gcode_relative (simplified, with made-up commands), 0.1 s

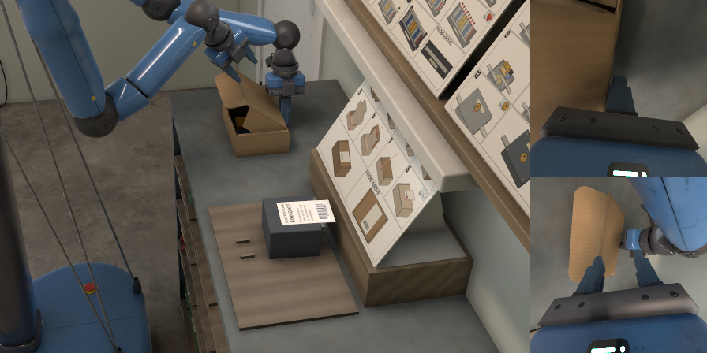R 521 9 211, 49 35 -80, 73 34 60, 50. L 640 36 36, 0 -18 -98, 100 -1 0, 0. Base. Camera 160 -1668 1124, 20 79 -59, 97 -22 3

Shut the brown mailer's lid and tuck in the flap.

T1 G91 G1 X2.1 Y5.8 Z0.8 A4.5 B1.8 C-3.8 S50.3
